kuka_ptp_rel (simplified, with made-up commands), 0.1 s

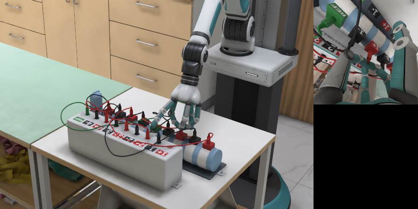R joints -12 28 99 -2 27 -66, 700 137 124, 42 8 -91, 15 98 15, 0, tips 0 -6 133, 96 -31 142, 4 5 133, -6 5 134, -95 -31 142. Torso joints 607. Base. Camera 1972 957 1006, -72 -52 -46, -59 81 1

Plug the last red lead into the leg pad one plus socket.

PTP_REL {A1 0.00, A2 -0.40, A3 -0.08, A4 0.03, A5 0.47, A6 -0.03}
GRIP(16.6)
SET_thumb({thumb_x 0.0, thumb_y -6.4, thumb_z 2.7})
SET_index({index_x 2.7, index_y -0.8, index_z -2.0})
SET_middle({middle_x 3.6, middle_y 5.0, middle_z 2.2})
SET_ring({ring_x -3.6, ring_y 4.9, ring_z 2.1})
SET_little({little_x -2.3, little_y -1.0, little_z -1.9})
